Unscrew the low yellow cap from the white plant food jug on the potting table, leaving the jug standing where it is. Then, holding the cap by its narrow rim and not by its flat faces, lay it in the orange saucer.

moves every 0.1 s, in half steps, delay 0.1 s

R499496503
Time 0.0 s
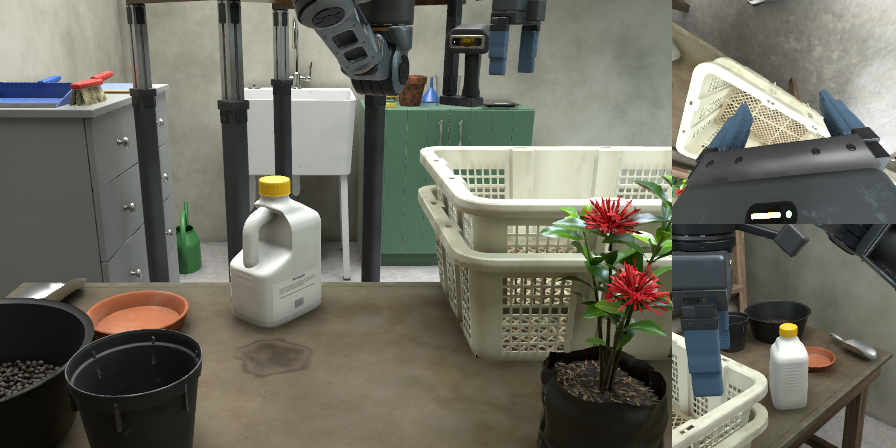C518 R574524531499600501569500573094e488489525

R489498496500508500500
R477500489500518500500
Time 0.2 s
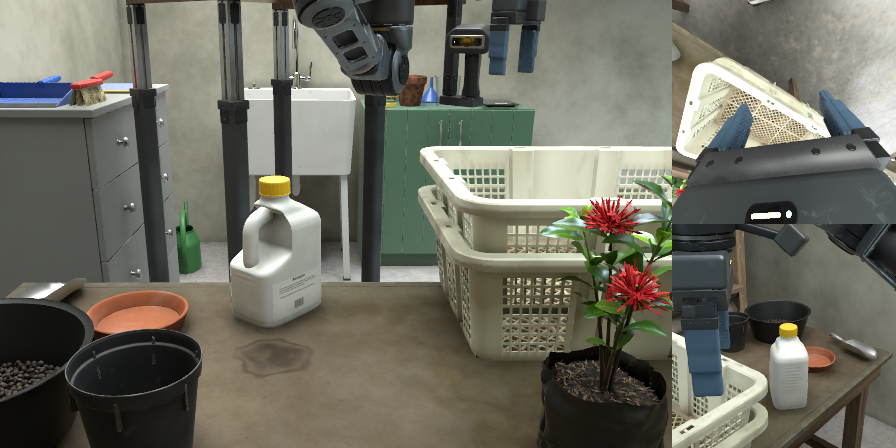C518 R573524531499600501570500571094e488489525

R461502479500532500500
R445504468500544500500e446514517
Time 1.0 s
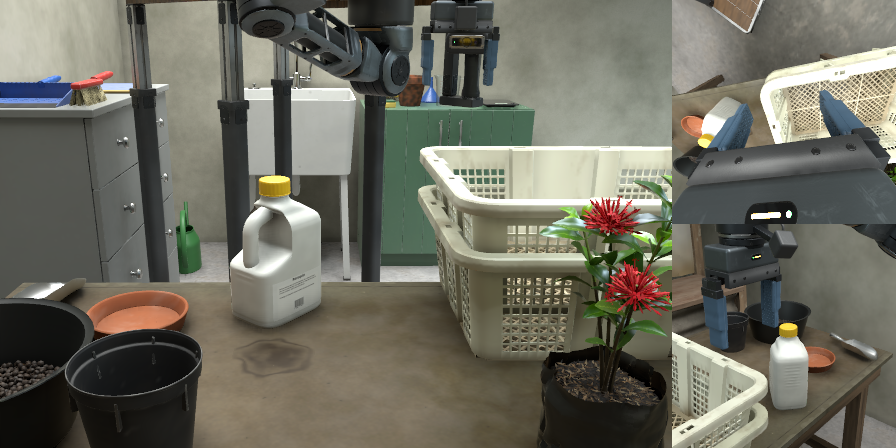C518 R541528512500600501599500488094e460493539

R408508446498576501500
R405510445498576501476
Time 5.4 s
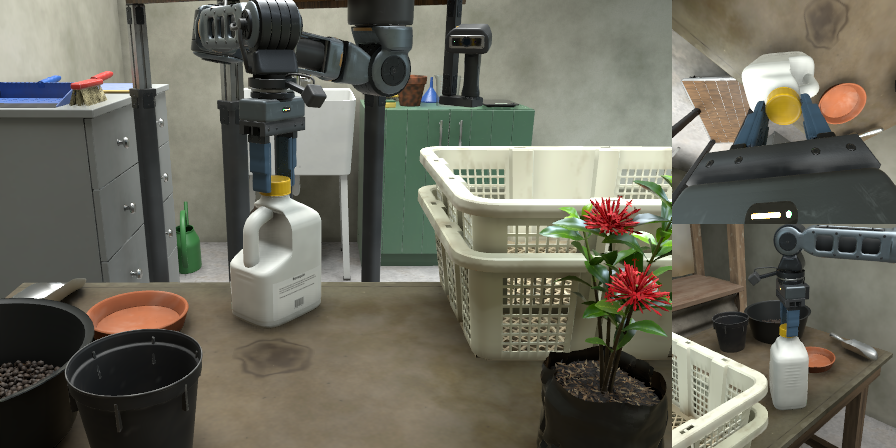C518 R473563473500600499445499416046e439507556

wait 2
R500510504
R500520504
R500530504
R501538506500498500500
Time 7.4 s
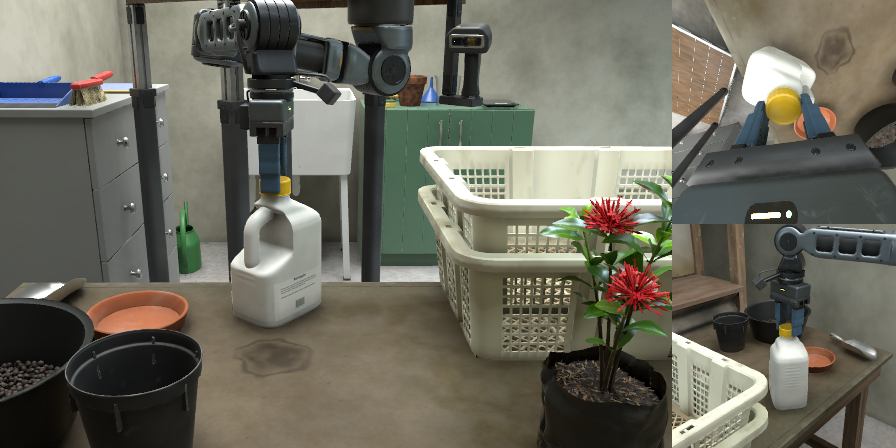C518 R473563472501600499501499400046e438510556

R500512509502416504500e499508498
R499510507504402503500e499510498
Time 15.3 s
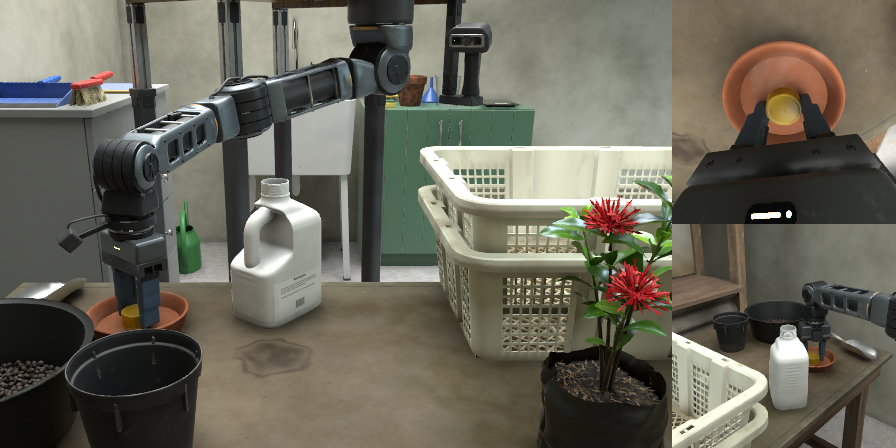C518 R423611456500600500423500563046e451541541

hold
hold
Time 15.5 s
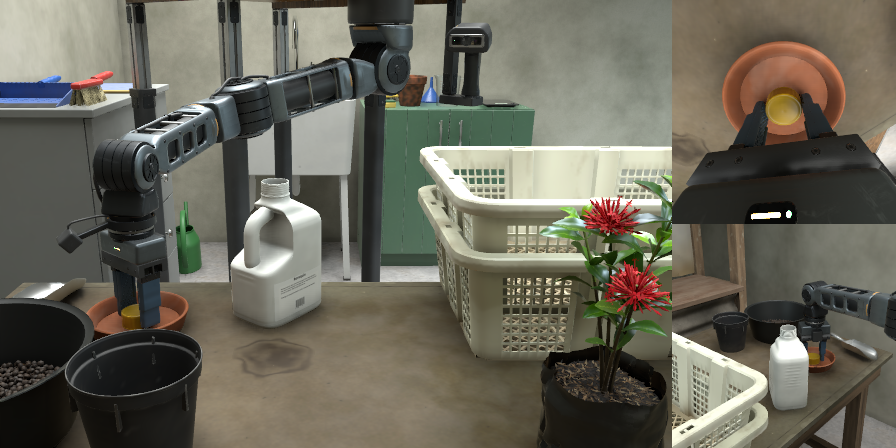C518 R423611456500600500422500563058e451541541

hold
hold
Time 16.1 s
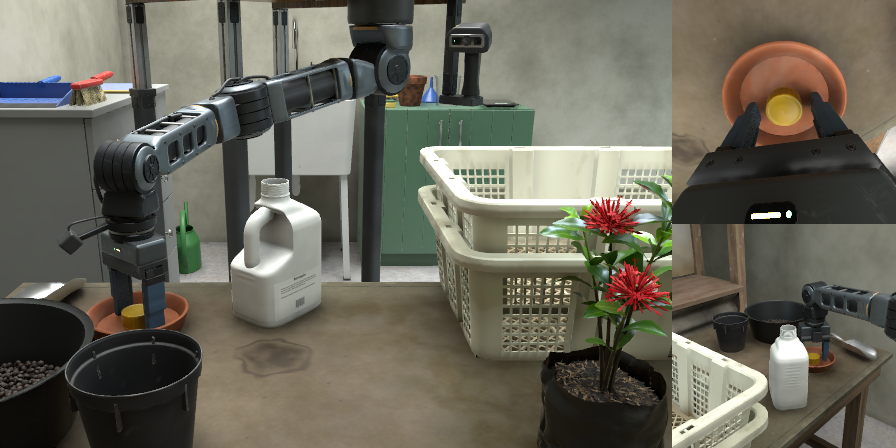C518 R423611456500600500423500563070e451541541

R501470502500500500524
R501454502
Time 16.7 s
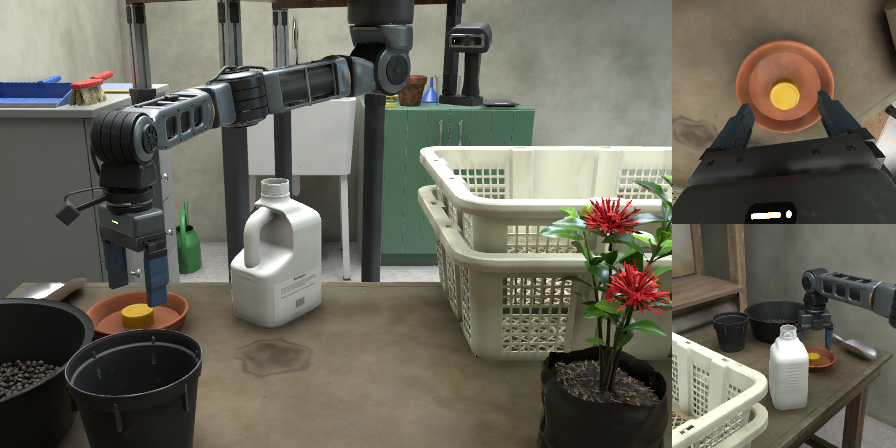C518 R423597456500600500423500563094e448532542

R501438502e499466498
R502452504
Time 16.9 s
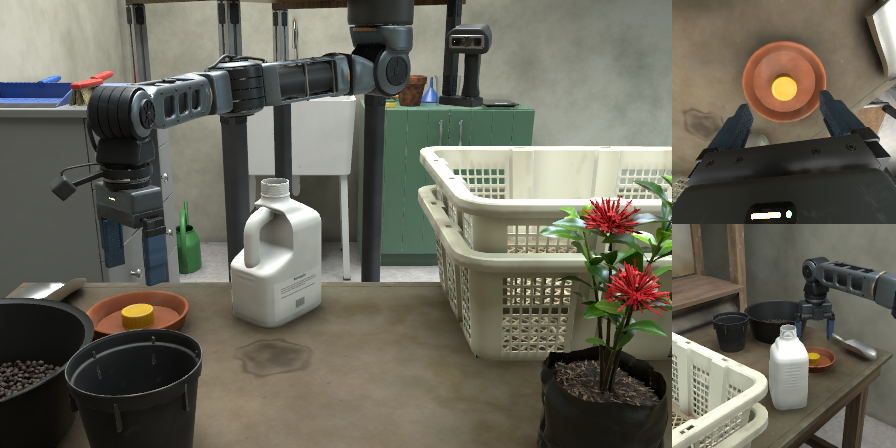C518 R423589456500600500422500563094e448529542

R502464504
R501480502
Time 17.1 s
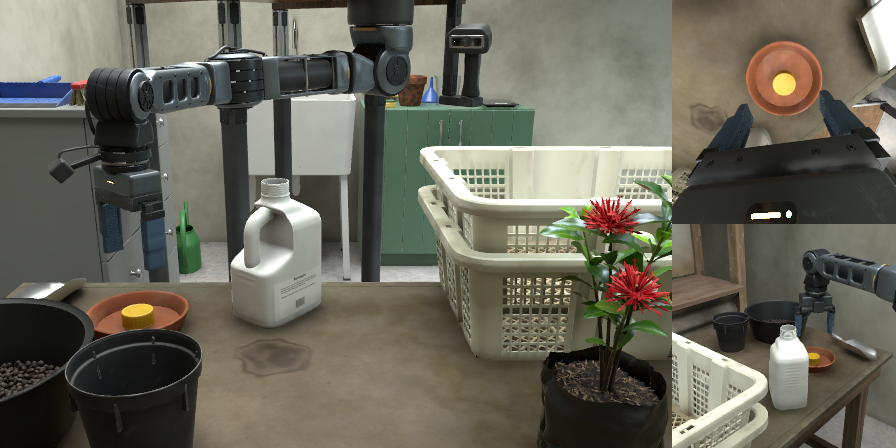C518 R423585456500600500422500563094e448527543

hold
hold
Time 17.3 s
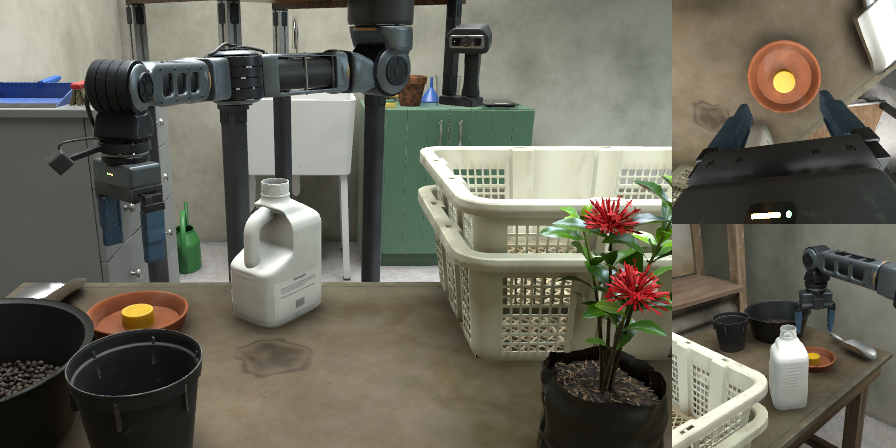C518 R423584456500600500422500563094e448526542

hold
hold
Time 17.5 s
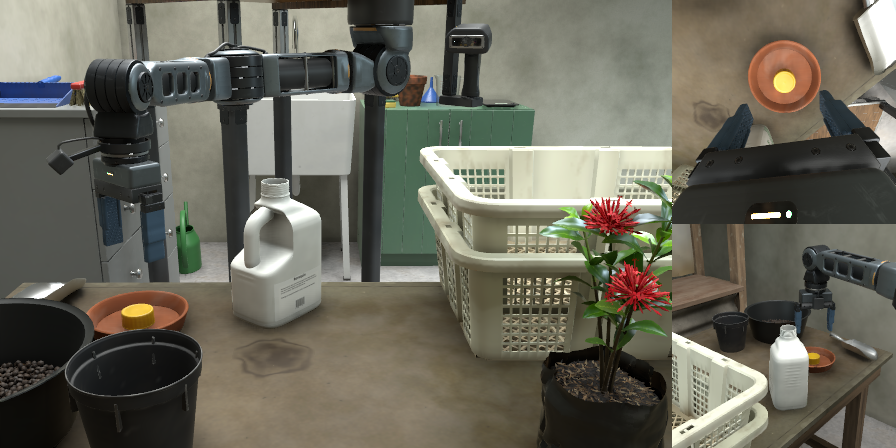C518 R423584456500600500422500563094e448526542

hold
hold
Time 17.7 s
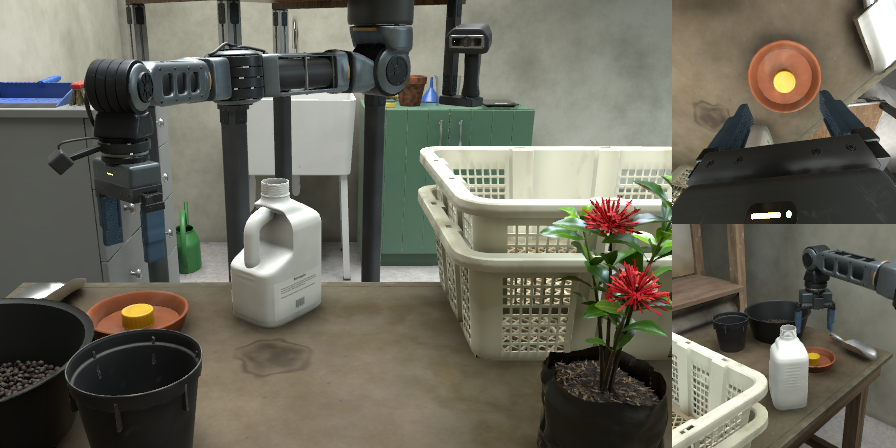C518 R423584456500600500422500563094e448526542

hold
hold
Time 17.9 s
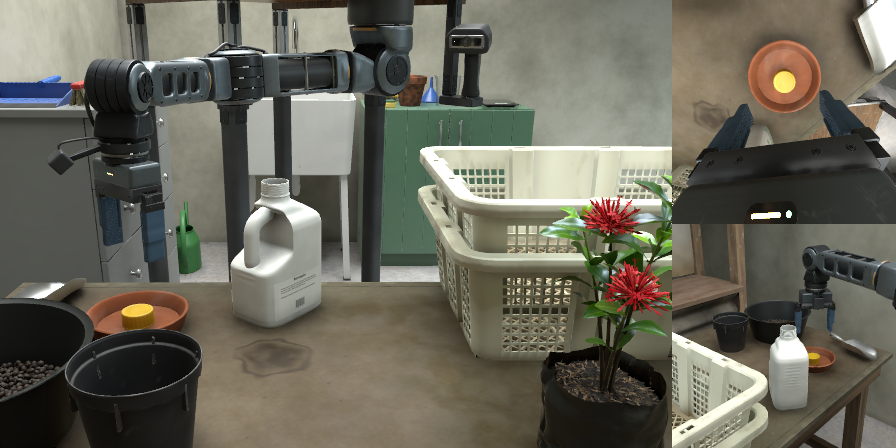C518 R423584456500600500422500563094e448526542

hold
hold
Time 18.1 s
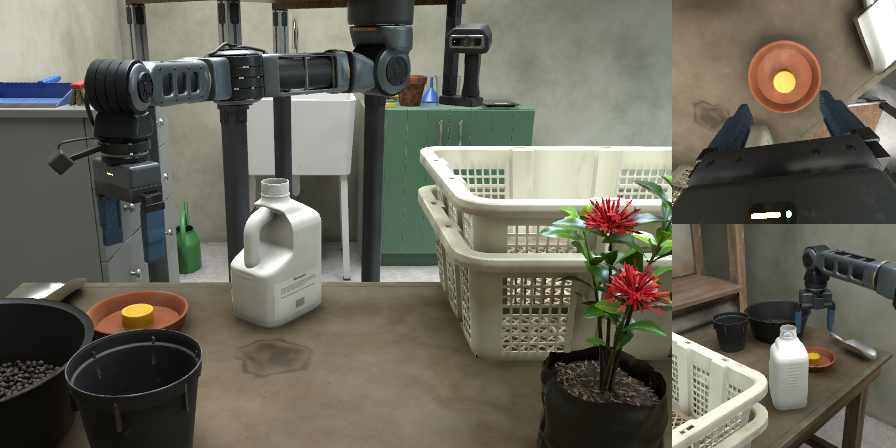C518 R423584456500600500422500563094e448526542

done
